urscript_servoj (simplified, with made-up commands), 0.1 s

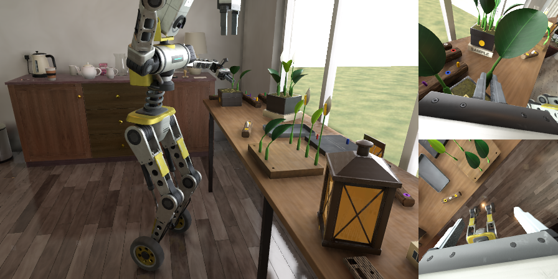R joints 154 21 -133 68 -34 105 -149, 429 -184 1303, 0 0 -100, 0 -100 0, 110. L joints 110 130 -108 68 144 -81 -93, 188 640 978, 82 -37 -44, -41 -91 1, 11. Torso joints 422. Base. Camera 800 -1300 1315, -35 87 -35, 93 38 1
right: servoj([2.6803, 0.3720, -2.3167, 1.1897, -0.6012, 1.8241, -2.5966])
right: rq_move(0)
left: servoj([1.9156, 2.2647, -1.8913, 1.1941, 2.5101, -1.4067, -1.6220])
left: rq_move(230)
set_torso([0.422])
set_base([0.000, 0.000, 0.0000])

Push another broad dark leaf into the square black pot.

right: servoj([2.6808, 0.3724, -2.3169, 1.1906, -0.6013, 1.8240, -2.5962])
left: servoj([1.9836, 2.2607, -1.9238, 1.1290, 2.4647, -1.4316, -1.6441])
left: rq_move(255)
set_base([0.000, 0.000, -0.0001])
